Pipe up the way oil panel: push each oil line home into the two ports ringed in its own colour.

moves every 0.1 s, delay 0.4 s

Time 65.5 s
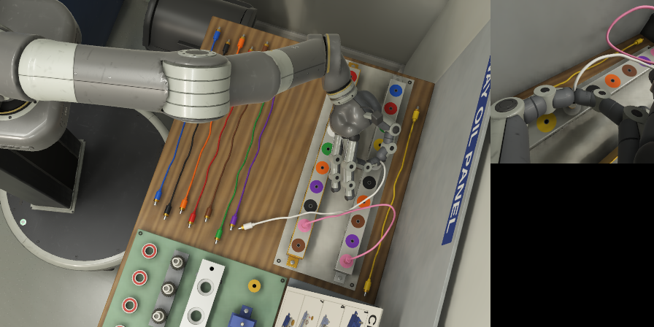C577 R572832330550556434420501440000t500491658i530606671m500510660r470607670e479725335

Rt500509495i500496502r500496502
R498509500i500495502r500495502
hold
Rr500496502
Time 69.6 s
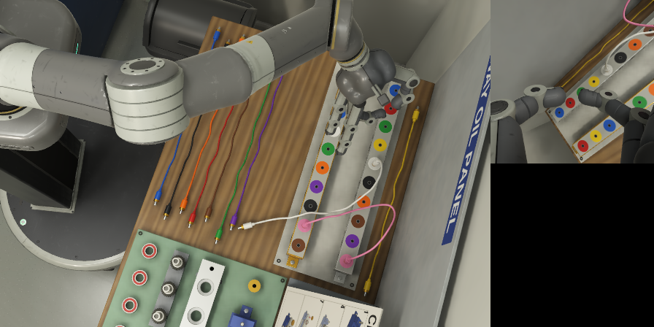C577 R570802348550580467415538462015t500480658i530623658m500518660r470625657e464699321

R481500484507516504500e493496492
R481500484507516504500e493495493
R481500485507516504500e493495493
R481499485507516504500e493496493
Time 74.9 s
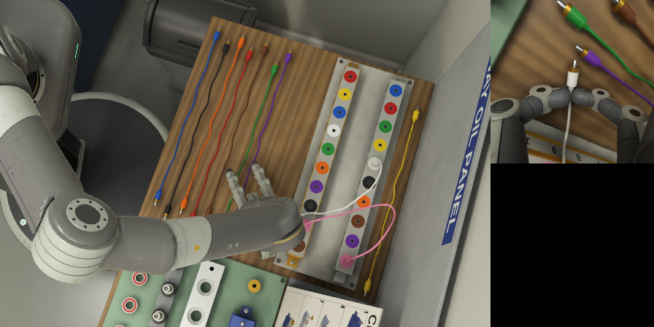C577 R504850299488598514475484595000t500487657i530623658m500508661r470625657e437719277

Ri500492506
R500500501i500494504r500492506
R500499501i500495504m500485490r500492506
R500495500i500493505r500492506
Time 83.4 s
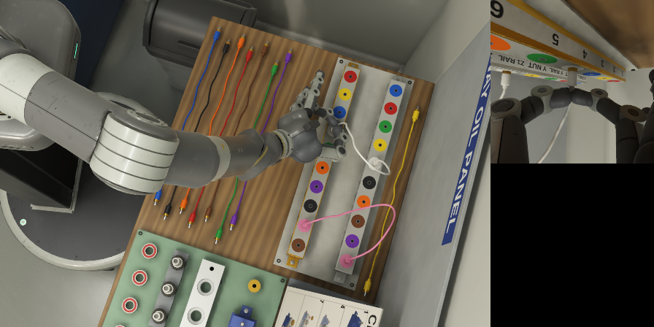C577 R550834352574556538454500589000t500488657i530610668m500507661r470616664e459707305

R499502500t500504499i500499501m500491495r500495504
R500502500t500499500i500507495m500499497r500503498
Rt500494501i500514490m500508499r500513490
Rt500492501i500515488m500511499
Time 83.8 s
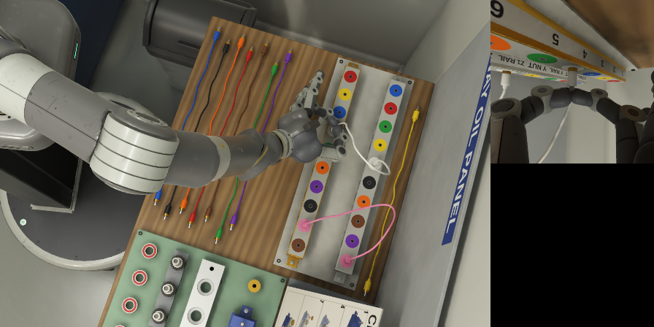C577 R550834352574556538454500589000t500488657i530609669m500507661r470614666e459707305

Rt500492501m500511500r500510491
Rt500495501m500507501
Rt500498500m500502500
hold
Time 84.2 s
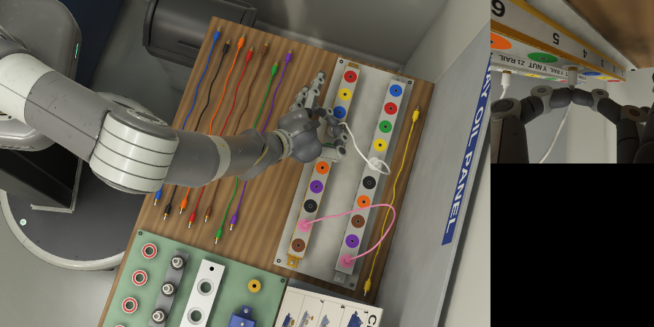C577 R550834351574556538454500589002t500486657i530617663m500510659r470617663e459707305

Rm500499500r500501500
hold
R498496498
R495490495498500500500
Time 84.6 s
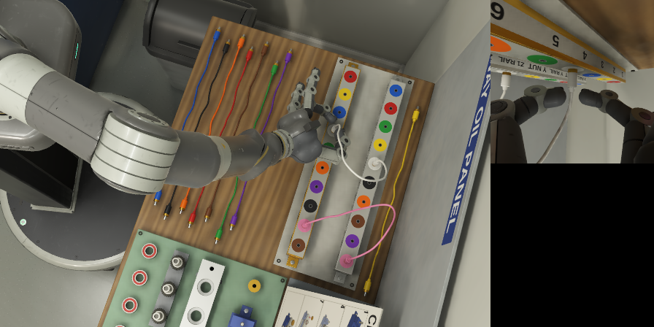C577 R550834352574556538454500589016t500480658i530624657m500519660r470624657e459707305

R493485490495500501500
R494480486490500503500
R495476483486500504500
R495473482485500504500
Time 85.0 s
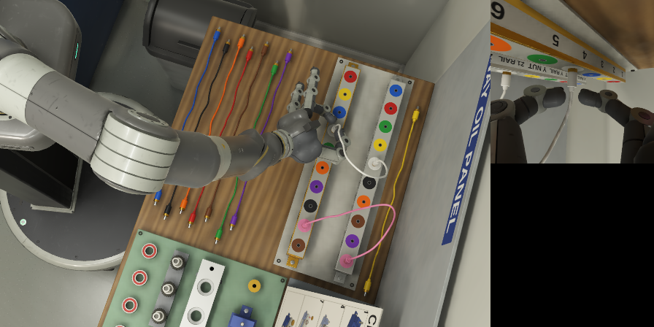C577 R549833351574556538454500589015t500479657i530624657m500518660r470625657e458704305

R495471482484500505500
R496469482484500505500
R496467484485500505500
R496465484486501504500
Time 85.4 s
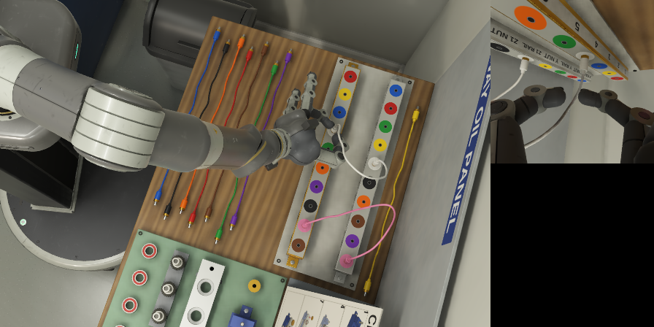C577 R546822343571566526454515587015t500479658i530625657m500518660r470625657e453689315

R496469485488501503500
R497478489492500503500
R499488494496500502500
R500495497
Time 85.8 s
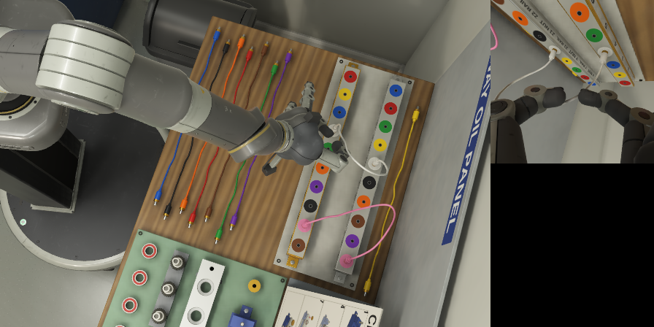C577 R544808335566575510452531582015t500479658i530625657m500518660r470625657e445673330

hold
hold
hold
hold
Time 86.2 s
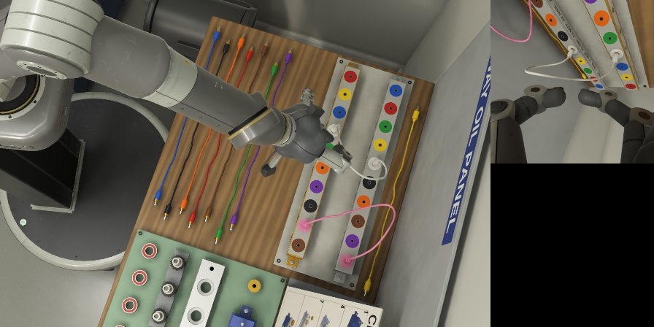C577 R543801332564577504451536580015t500479658i530625657m500518660r470625657e440669333

hold
R504498504502502501500t500495500m500506500
R509496508506505503500t500487500m500514500
R513493511509507505500t500482505m500522509
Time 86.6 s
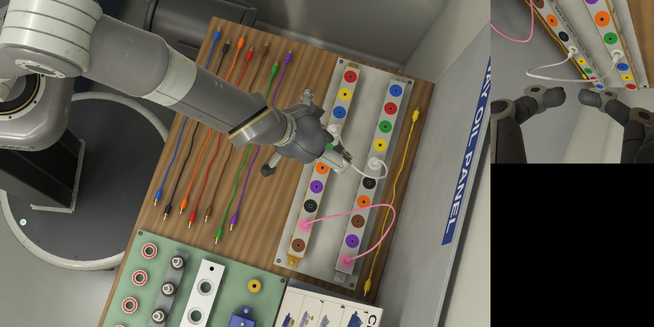C577 R543801332564577504451536580015t500479658i530625657m500518660r470625657e440669333

R516490513511509507500t500479514m500519516
R518489514512510507500t500481517e500514468
R519489516513510507500m500510510e503517467
R520490515513510507500e507519471
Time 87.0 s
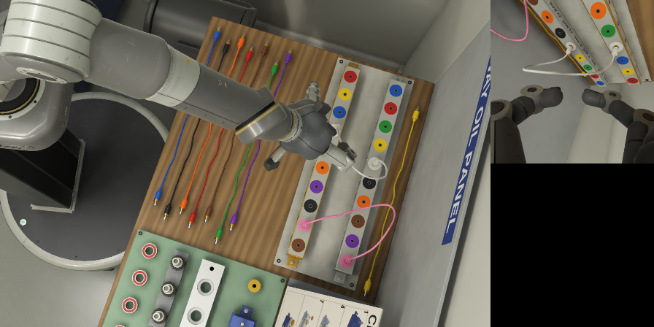C577 R546800335561579506456527585036t500470658i530625657m500530662r470625657e440670329

R521492516513509507500e510522476
R522495518513509507500e514526478
R525498518513510507500e518530480
R529502519513510507500e523536484
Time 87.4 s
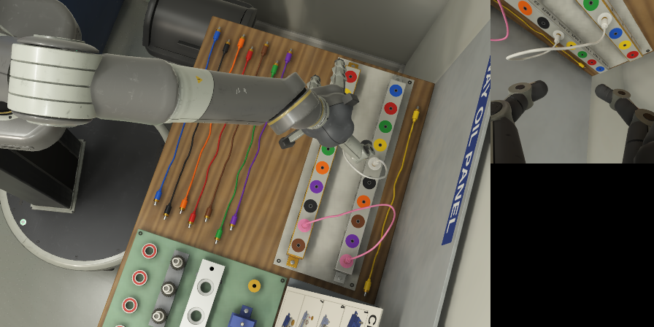C577 R556795343552584514470503595073t500451676i530625657m500547678r470625657e441677316

R532507520513510507500t500500499e527542488
R535514521513510506500t500499500e530549491
R538519521512509505500t500499500e533556496
R538523519510508505500e531559502
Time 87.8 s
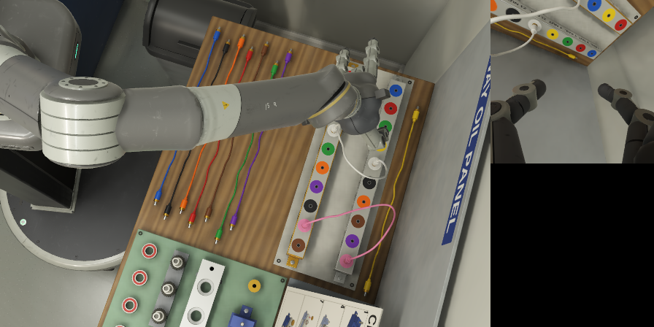C577 R568794351546586524486481597074t500451676i530625657m500548678r470625657e450690308

R535526517509507504500e528552511
R528529513507505503500e522544514
R522530509504504501500e518541512
R515531504502502500500e512534509
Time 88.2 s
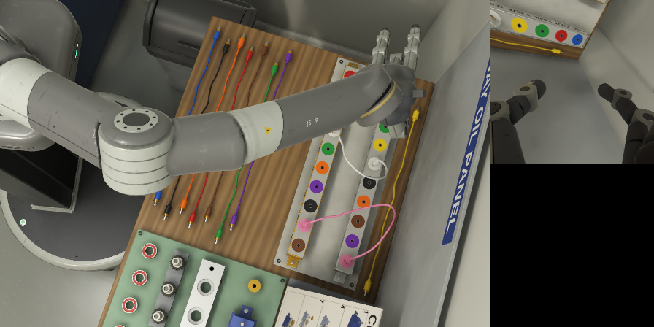C577 R582802359541585532500465594074t500450676i530625657m500548678r470625657e464715306

R510531500501501499500e507526506
R506525499
R503519500
R502510499
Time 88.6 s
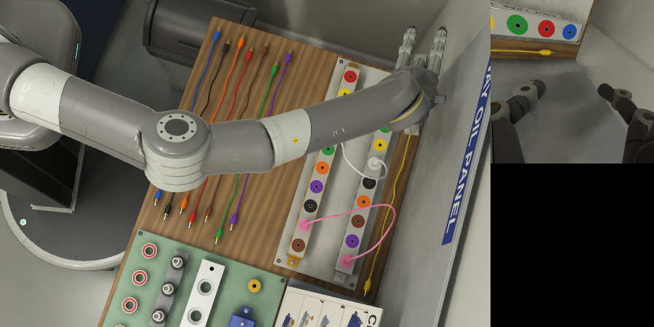C577 R592815363540584536508458590074t500450676i530625657m500548678r470625657e472734312

hold
hold
hold
R504510499
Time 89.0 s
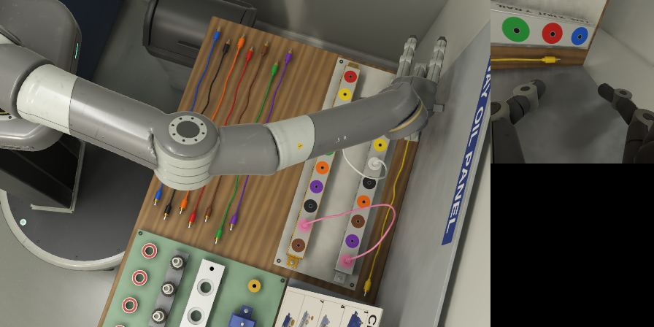C577 R594824362541584536508458590074t500450676i530625657m500548678r470625657e474740313

R507520498
R507524498
R506521498500500500500
R503518498
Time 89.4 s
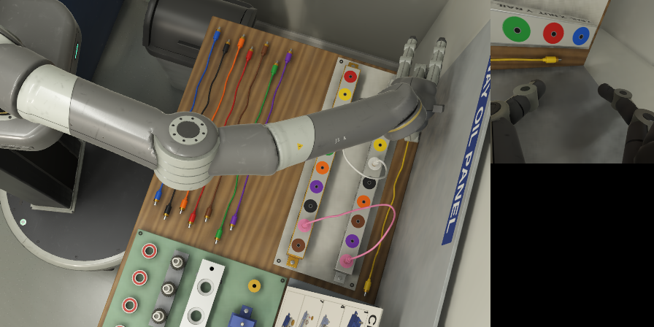C577 R595827362541584536508458590074t500450676i530625657m500548678r470625657e474741314

R502516500
R500513502
R498510504
R497505507
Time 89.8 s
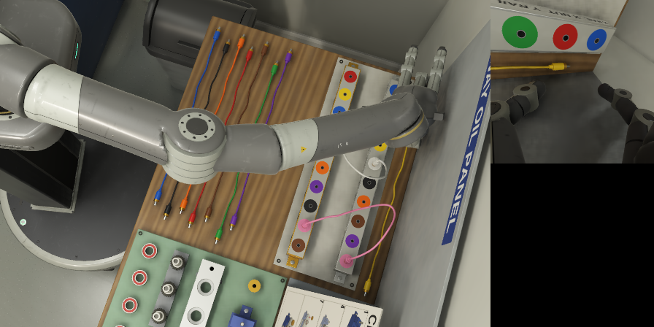C577 R598836361540584536507458590074t500450676i530625657m500548678r470625657e476750318

R495502511
R496500514
R499500515
R503500517
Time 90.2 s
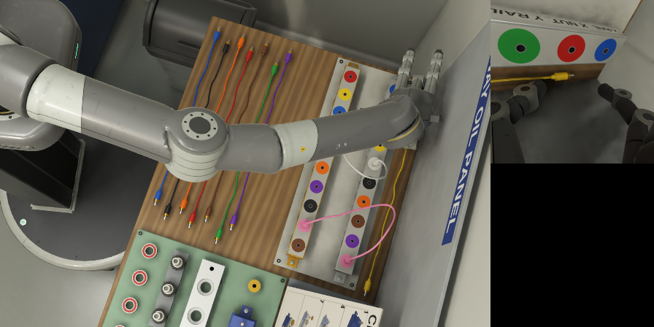C577 R597840363541584536507458590074t500450676i530625657m500548678r470625657e476752319

R505500519
R506501519
R506500519
R506500519
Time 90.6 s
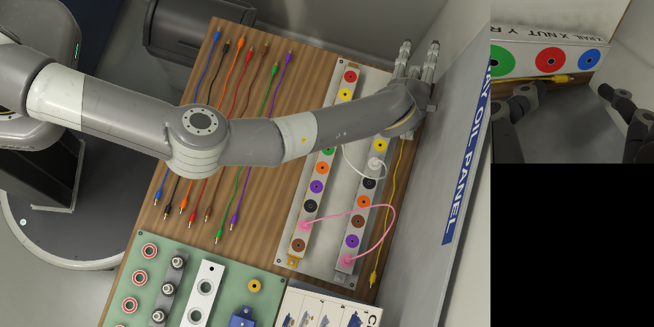C577 R597840370541584536508458590074t500450676i530625657m500548678r470625657e477750322

R506500519t500500501
R505500517
R505501514t500505494m500496495
R502504507498498499500t500510488m500488483
